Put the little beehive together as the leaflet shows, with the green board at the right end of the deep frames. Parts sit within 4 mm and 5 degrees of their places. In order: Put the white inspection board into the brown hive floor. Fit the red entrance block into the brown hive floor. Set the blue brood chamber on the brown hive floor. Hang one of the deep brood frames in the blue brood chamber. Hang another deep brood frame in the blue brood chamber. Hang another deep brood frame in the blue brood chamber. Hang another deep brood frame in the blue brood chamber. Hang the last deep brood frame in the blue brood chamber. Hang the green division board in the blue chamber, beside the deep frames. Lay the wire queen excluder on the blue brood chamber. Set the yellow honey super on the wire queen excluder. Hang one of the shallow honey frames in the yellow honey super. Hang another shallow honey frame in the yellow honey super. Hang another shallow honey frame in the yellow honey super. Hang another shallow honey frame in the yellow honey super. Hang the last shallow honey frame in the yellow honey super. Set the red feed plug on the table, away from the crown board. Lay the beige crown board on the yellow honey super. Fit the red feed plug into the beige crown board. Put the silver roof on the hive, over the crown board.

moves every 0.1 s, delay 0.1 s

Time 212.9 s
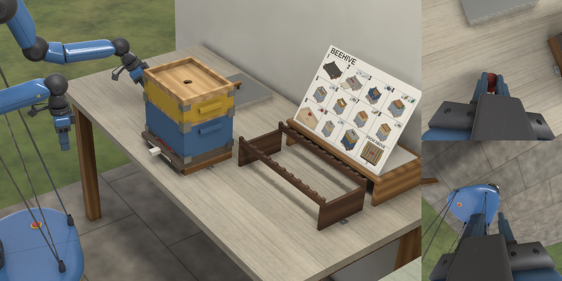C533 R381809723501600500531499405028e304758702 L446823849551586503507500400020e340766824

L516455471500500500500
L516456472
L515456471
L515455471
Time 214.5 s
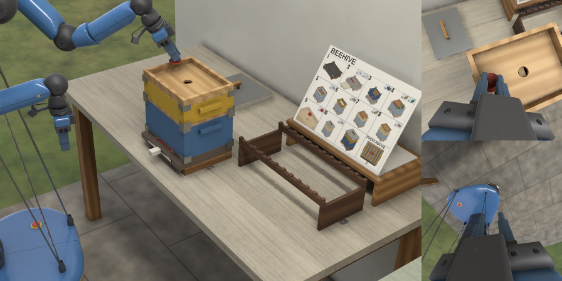C533 R381809723501600500531499405028e304758702 L475759790550586504507500400020e376745803

L521499458
L517499467
L509500482
hold
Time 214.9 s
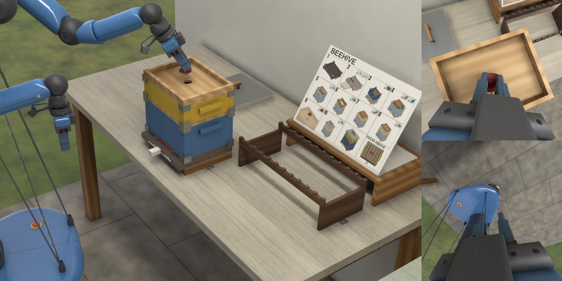C533 R381809723501600500531499405028e304758702 L485759771550586504507500400020e383734793

hold
hold
hold
hold
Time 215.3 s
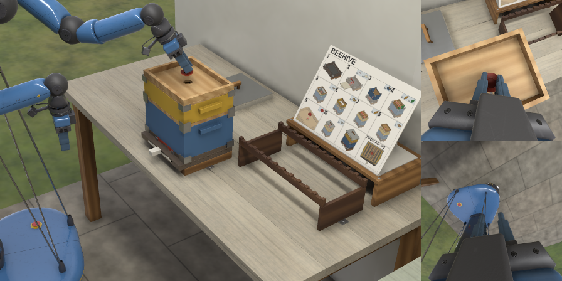C533 R381809723501600500531499405028e304758702 L485759770551586503507500400020e383733793

L501499499
hold
hold
hold
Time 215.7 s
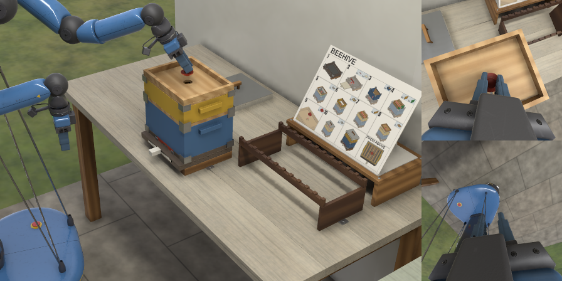C533 R381809723501600500531499405028e304758702 L485759770551586503507500400020e384733793

L501507500
L502515501500499501500
L501517501
L501514500
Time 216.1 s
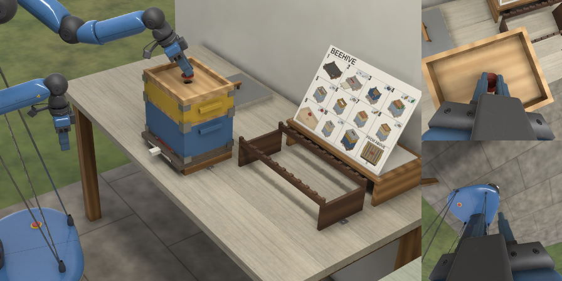C533 R381809723501600500531499405028e304758702 L486763770550587504508500400020e384733793

L500513500
L499512500
L499507500
hold
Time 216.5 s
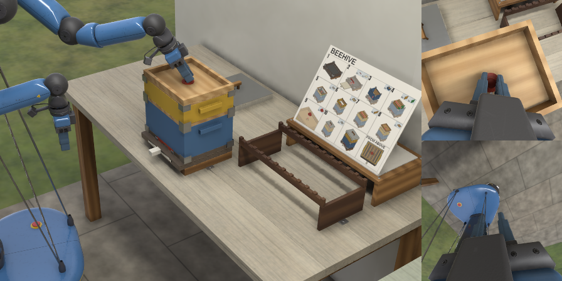C533 R381809723501600500531499405028e304758702 L486769770550587504508500400020e383734793

L500501500
hold
L500501500500500500512
hold
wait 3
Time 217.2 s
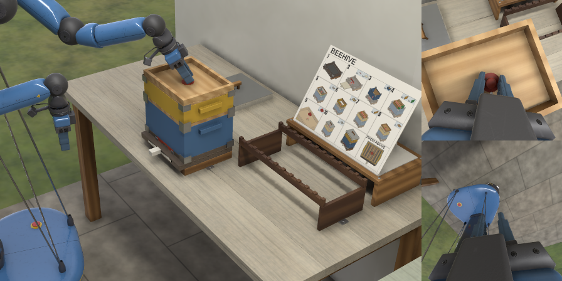C533 R381809723501600500531499405028e304758702 L486769770550587504508500400032e383735793

hold
L500497500
L500485500
L499473503500499500512
L494475520500496501500
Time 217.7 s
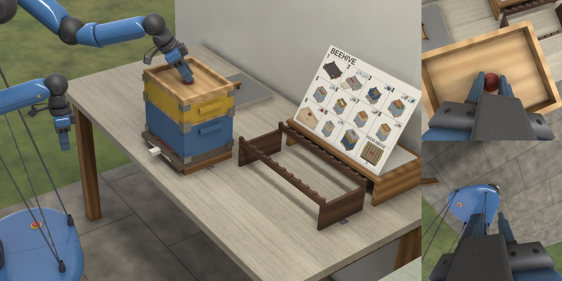C533 R381809723501600500531499405028e304758702 L486766770550587504508500400032e383734793

L488484538500493501500
L485495549499491501500
L484502553499490501500
L484506555500490501500
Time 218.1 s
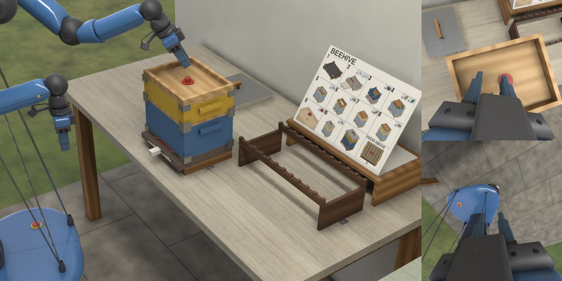C533 R381809723501600500531499405028e304758702 L482759784549587508517499401044e382738799

L484507554500490502500
L484509552499490502500
L485512550499491501500
L486521548500491501500
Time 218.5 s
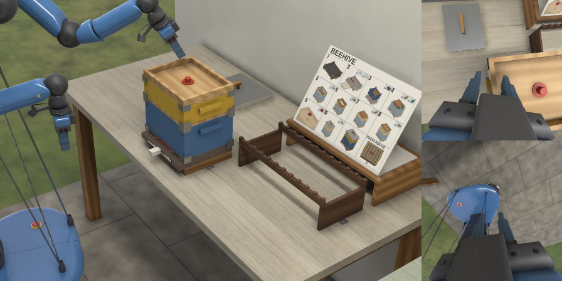C533 R381809723501600500531499405028e304758702 L475762808545588514532499405044e377745809

L486528545500491501500
L486531543500492501500
L487532543500492501500
L487532542500492501500
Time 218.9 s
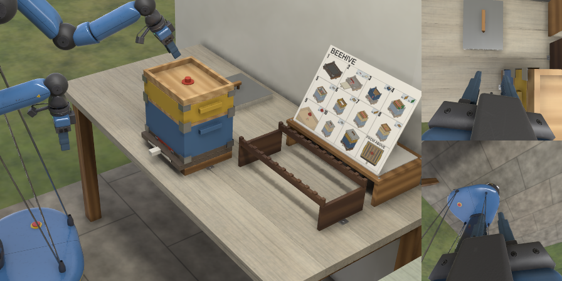C533 R381809723501600500531499405028e304758702 L469773828542589519544498410044e371751817

L487531542500492501500
L487531543500492501500
L487532543499492501500
L486532542499492501500
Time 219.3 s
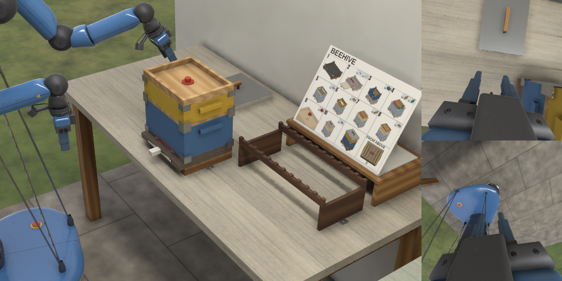C533 R381809723501600500531499405028e304758702 L464787847538590523554499416044e365754823

L486532543500492501500
L487531543500492501500
L487531542500492501500
L487531542500492500500
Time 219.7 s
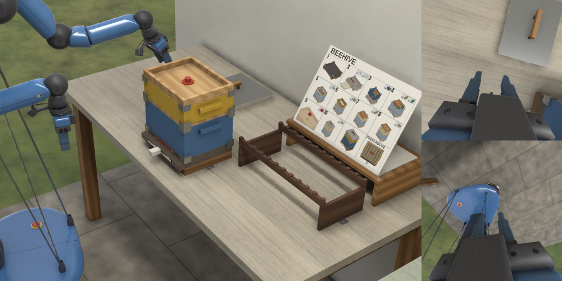C533 R381809723501600500531499405028e304758702 L459802866533591526564499423044e362755830

L487531541500492500500
L489526536500493501500
L491520528500495501500
L495511516
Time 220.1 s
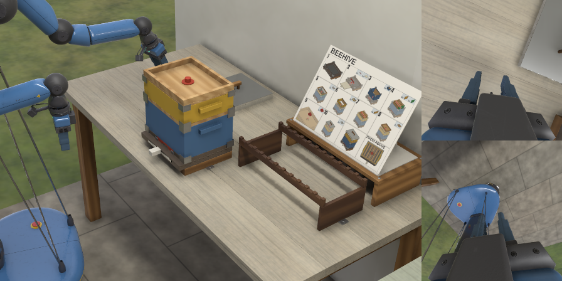C533 R381809723501600500531499405028e304758702 L454815884529591530573499432044e363754837

L498502505500499500500
hold
hold
L500500499
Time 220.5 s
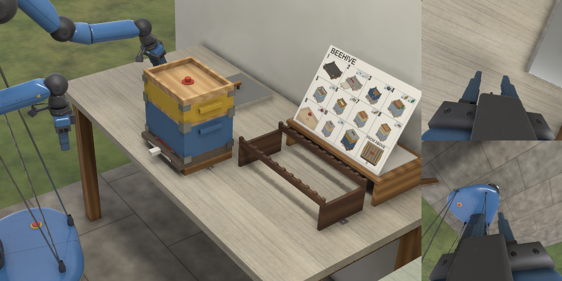C533 R381809723501600500531499405028e304758702 L452818889528591530575499433044e364753839

hold
B501500499
B506501496
B512503491
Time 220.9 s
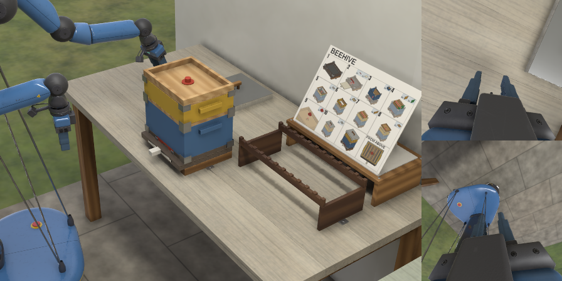C533 R381809723501600500531499405028e304758702 L453818888528591530574500433044e364753839

B518504487
B523505483
B528505480
B531506477
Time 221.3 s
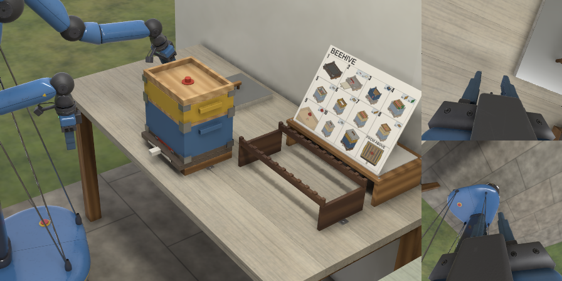C533 R387809725501600500526499404028e308758706 L466818886529591529571499430044e373753840

B534507475
B537507473
B538507472
B537507472
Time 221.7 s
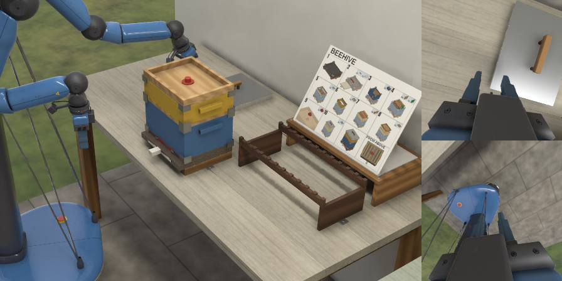C533 R398809726501600500519499402028e318758714 L490818881531591527566499424044e393753843

B536507474
B534507476
B530506477
B525505480
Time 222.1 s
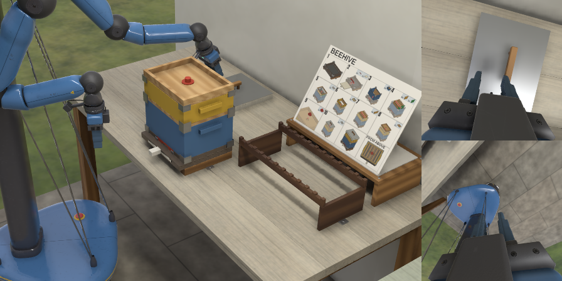C533 R410809727501600499511499401028e329758721 L513818874533591524559500420044e414753844

B521504484
B516503488
B510502493
hold
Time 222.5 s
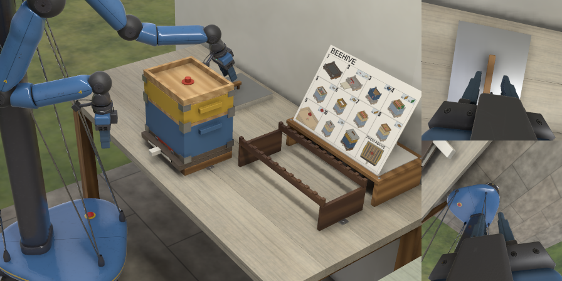C533 R416809727501600499506499400028e335758725 L525818869534591523556500417044e426753843

hold
hold
hold
hold
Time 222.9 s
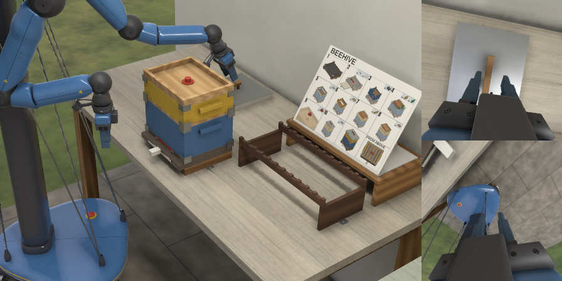C533 R415809727501600499506499400028e336758726 L525818869534591522556500417044e428753843

hold
hold
hold
hold
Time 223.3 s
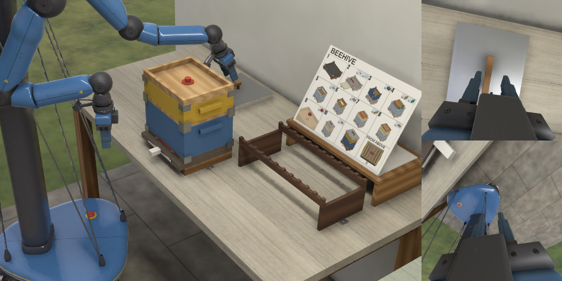C533 R416809727501600499506499400028e336758725 L526818869534591522556500417044e427753843

L498513503500499500500
L497527506
L499530505500499500500
L501526502
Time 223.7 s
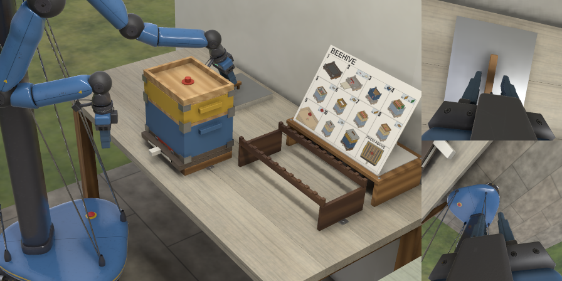C533 R416809727501600499506499400028e336758725 L525826871534591523557500418044e429752844

L500515500
L499504499
hold
L499499499500500500460
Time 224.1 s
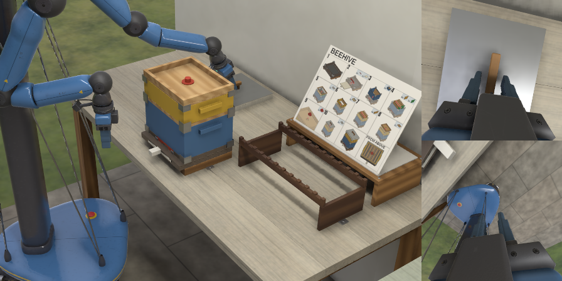C533 R416809727501600499506499400028e336758725 L525831871534591523557500418044e432749844

L500499500500500500460
L501500500500500500460
hold
L500500500500500500464
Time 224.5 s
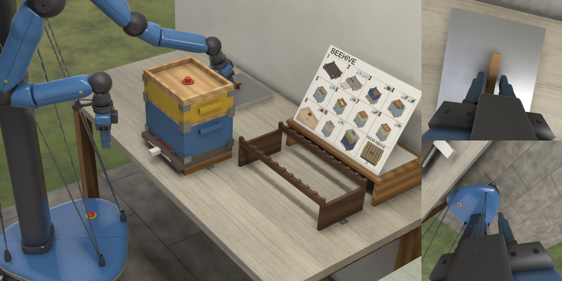C533 R416809727501600499506499400028e336758725 L525831871534591523557500418029e431749844

hold
hold
hold
L499497500
L499485500
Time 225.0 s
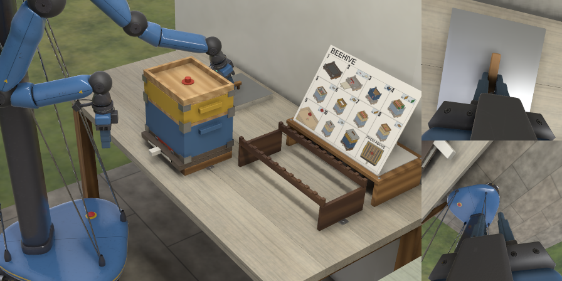C533 R416809727501600499506499400028e336758725 L525831871534591523557500418018e432749844

L500473500
L501476500
L500488500
hold
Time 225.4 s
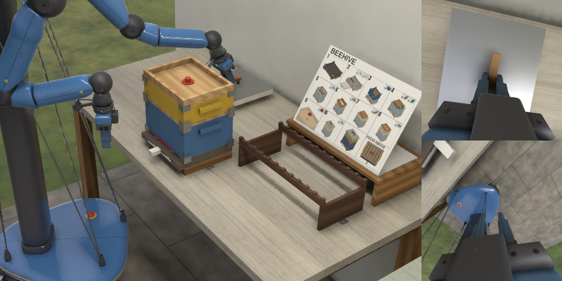C533 R416809727501600499506499400028e336758725 L525825871533592523557500418018e428752844

hold
hold
hold
hold
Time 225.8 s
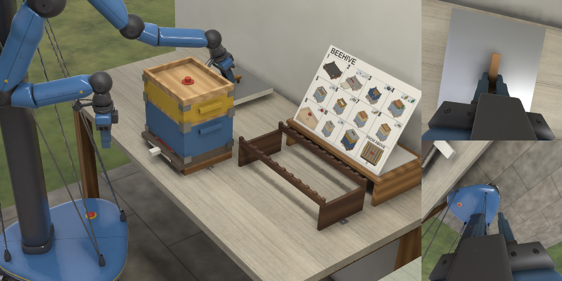C533 R416809727501600499506499400028e336758725 L525824871533591523557500418018e428752844

L500496500
hold
hold
hold
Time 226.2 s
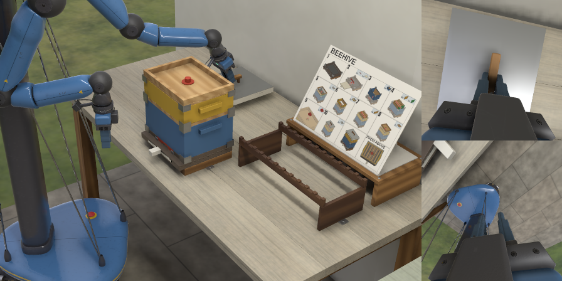C533 R416809727501600499506499400028e336758725 L525824871534591523557500418018e429752844

R499498500 L499496500
R499492500e500492500 L499490499e499493500
R499484499e500483500 L499482499e499484500
R500478499e500479500 L500475500e499479500
R499474500e501480500 L499472500e498481500
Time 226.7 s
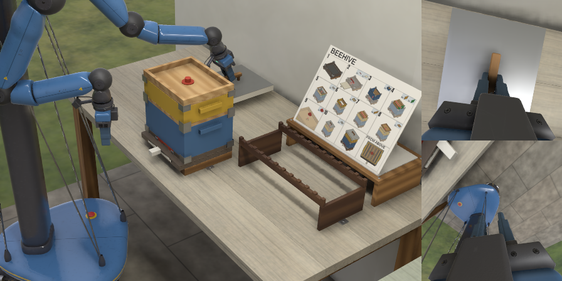C533 R416805727501600499506499400028e336755726 L525820871534591523557500418018e428748844

R499476500e501480500 L499474500e498481500
R500478500e500480500 L500477499e499481500
R500480500e500480500 L500479499e499481500
R500481500e500480500 L500478500e499481500
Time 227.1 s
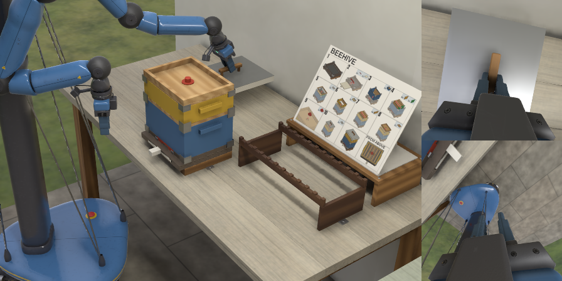C533 R416794727501600499506499400028e336746725 L525809871534591523557500418018e428740844

R499482499e500480500 L499479500e499481500
R499486499e499480500 L499484500e500480500
R499493500e499486500 L499492499e501486500
hold
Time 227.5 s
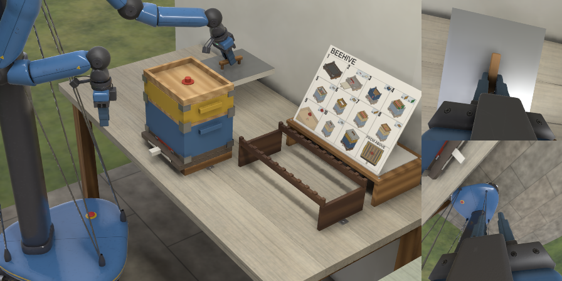C533 R416787727501600499506499400028e336737726 L525802871534591523557500418018e428731844

hold
hold
hold
L497483494500503499500
